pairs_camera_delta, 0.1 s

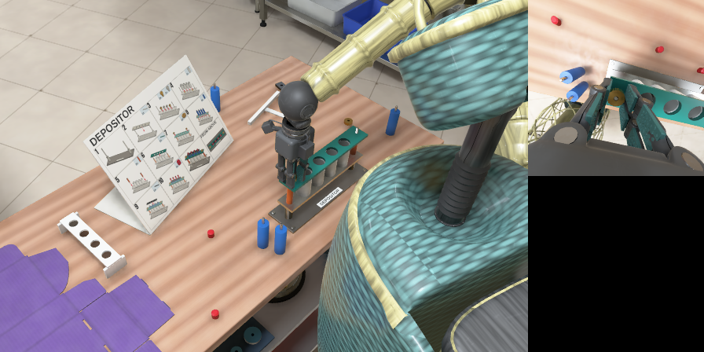R 68 -4 1303, -2 69 73, 72 -49 48, 24. Base. Camera 1106, 2 -69 -72

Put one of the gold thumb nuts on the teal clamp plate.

position x=+0 y=+2 z=+1 rotation rx=-0.7 ry=+18.4 rz=+19.1 grip=-24 | base forward=+0 left=+0 turn_left=+0.0
